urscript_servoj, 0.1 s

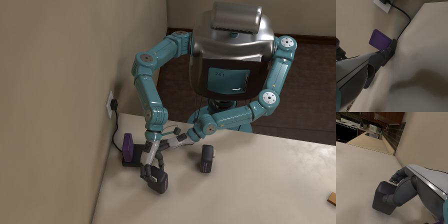R joints 125 30 -111 58 82 -52 73, 769 -261 1076, 31 29 -91, 85 -52 12, 41, tips 14 20 124, 22 75 125, 5 76 125. L joints 92 -11 -84 56 61 -31 5, 609 -235 930, 36 -27 -89, -33 86 -39, 30, tips 56 -104 75, 27 -145 95, 5 -153 102. Torso joints 216. Camera 1391 -99 2321, -59 -10 -80, -12 99 -3
servoj([2.1780, 0.5218, -1.9454, 1.0080, 1.4315, -0.8989, 1.2735]) # right
rq_move(147) # right
set_thumb([0.014, 0.020, 0.124]) # right
set_index([0.022, 0.075, 0.125]) # right
set_middle([0.005, 0.076, 0.125]) # right
servoj([1.6121, -0.1854, -1.4676, 0.9808, 1.0721, -0.5424, 0.0807]) # left
rq_move(175) # left
set_thumb([0.056, -0.104, 0.075]) # left
set_index([0.027, -0.145, 0.095]) # left
set_middle([0.005, -0.153, 0.102]) # left
set_torso([0.216])

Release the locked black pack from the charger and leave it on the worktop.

servoj([2.1632, 0.5243, -1.9453, 1.0090, 1.4195, -0.8855, 1.2843]) # right
rq_move(186) # right
set_thumb([0.020, 0.064, 0.106]) # right
set_index([0.021, 0.049, 0.118]) # right
set_middle([0.004, 0.062, 0.121]) # right
servoj([1.6185, -0.2260, -1.4982, 0.9130, 1.1343, -0.6077, 0.0035]) # left
rq_move(216) # left
set_index([0.034, -0.113, 0.118]) # left
set_middle([0.004, -0.147, 0.107]) # left
